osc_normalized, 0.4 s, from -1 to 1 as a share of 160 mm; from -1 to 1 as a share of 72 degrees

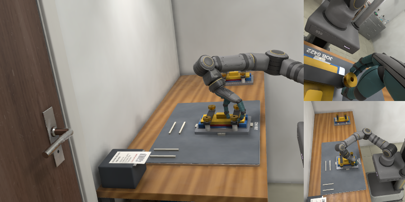R 398 47 834, 0 0 -100, -87 49 0, 35, tips 12 15 104, 20 63 105, 6 63 105. Base. Camera 285 1287 1338, 30 -90 -31, -95 -27 -14

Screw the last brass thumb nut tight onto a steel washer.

[-0.001, -0.005, 0.004, 0.000, 0.000, 0.000, 0.34, -0.001, 0.032, 0.000, 0.000, -0.026, 0.000, -0.006, -0.025, 0.000, 0.000, 0.000, 0.000]
